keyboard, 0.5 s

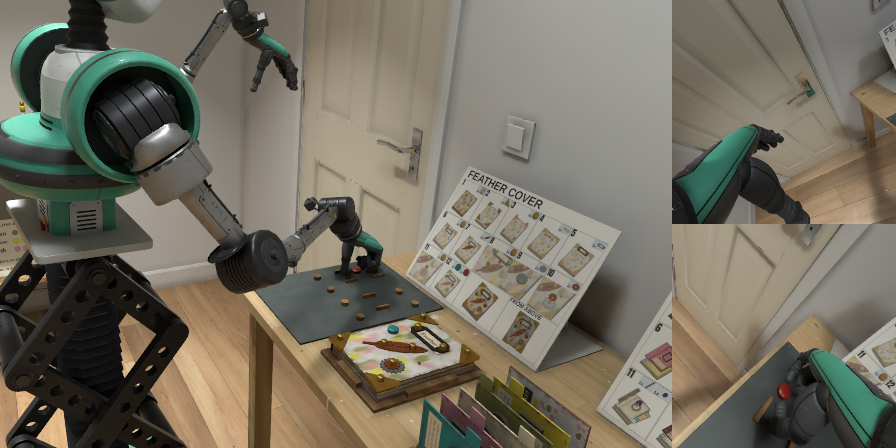R 92 653 1299, -2 100 1, 72 1 70, 16, tips 17 25 106, 17 69 108, 7 43 74, -10 40 66, -21 39 60. L -141 268 1569, 0 100 0, -81 0 -58, 96, tips 15 12 123, 21 -106 124, 4 -106 125, -13 -107 122, -28 -104 102. Base. Camera 651, 2 38 93, 100 -7 0

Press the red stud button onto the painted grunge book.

R> x7 thumb 0 5 0 index 1 -5 0
